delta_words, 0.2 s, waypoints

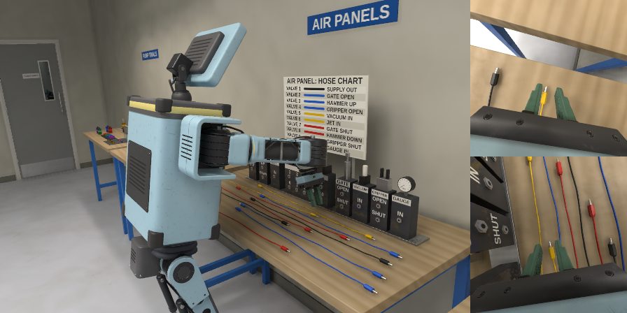R 308 554 1355, 21 93 -32, -82 -1 -57, 26. L -114 555 1974, -21 93 31, 83 0 56, 26. Base. Camera 1471, -1 24 97, 100 5 0

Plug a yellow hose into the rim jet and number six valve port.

R down 5 away 1 tipaway 0 L left 1 down 6 away 1 tipaway 0 B500500500
